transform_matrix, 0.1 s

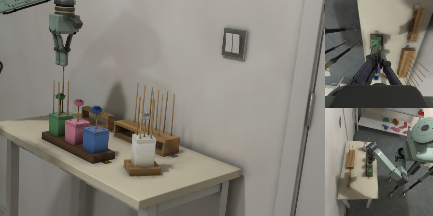R 579 124 263, 0 0 -100, 100 1 0, 2. Base. Camera -317 -1263 520, 68 69 -23, 72 -68 8
matrix: -0.015 1.000 0.001 0.579 1.000 0.015 0.003 0.124 0.003 0.001 -1.000 0.263; gripper: 0.002
base: 0.000 0.000 0.000

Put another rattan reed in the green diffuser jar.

matrix: -0.015 1.000 0.001 0.579 1.000 0.015 0.002 0.124 0.002 0.001 -1.000 0.255; gripper: 0.000
